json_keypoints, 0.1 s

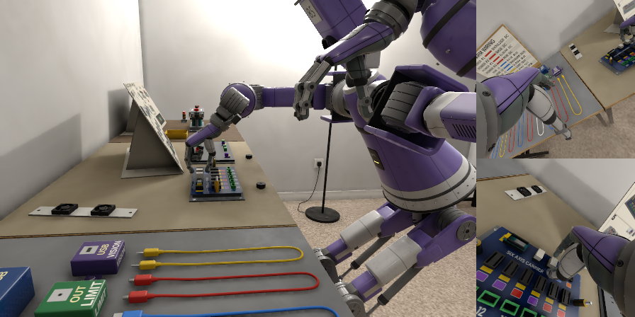R 577 -33 42, 0 0 -100, 100 0 0, 17, tips 15 24 124, 15 69 126, 7 43 69, -10 42 61. L 348 367 259, 0 0 -100, -100 0 0, 96, tips 15 12 123, 21 -106 124, 4 -106 125, -13 -107 122. Base. Camera 567 865 317, -11 -96 -26, -99 11 1
{"right": {"points": [577.0, -32.3, 161.6, 558.8, -32.5, 41.5, 596.1, -32.6, 41.7], "thumb": [15.4, 24.0, 124.4], "index": [15.5, 69.5, 125.9], "middle": [6.5, 43.3, 69.3], "ring": [-9.8, 41.9, 61.0]}, "left": {"points": [348.5, 367.2, 379.2, 290.2, 367.5, 259.3, 406.2, 367.3, 259.1], "thumb": [15.1, 12.3, 123.0], "index": [21.1, -105.7, 124.2], "middle": [3.9, -106.4, 125.1], "ring": [-12.5, -106.9, 121.5]}, "base": [0.0, 0.0, 0.000]}

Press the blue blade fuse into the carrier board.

{"right": {"points": [576.9, -32.3, 165.9, 558.3, -32.5, 45.8, 596.5, -32.6, 45.9], "thumb": [15.6, 23.4, 124.4], "index": [14.9, 68.9, 125.9], "middle": [6.5, 43.5, 73.4], "ring": [-9.8, 40.8, 64.7]}, "left": {"points": [348.7, 367.0, 379.2, 290.5, 367.3, 259.3, 406.5, 367.1, 259.1], "thumb": [15.1, 12.0, 123.1], "middle": [4.0, -106.5, 125.0]}, "base": [0.0, -0.2, 0.000]}
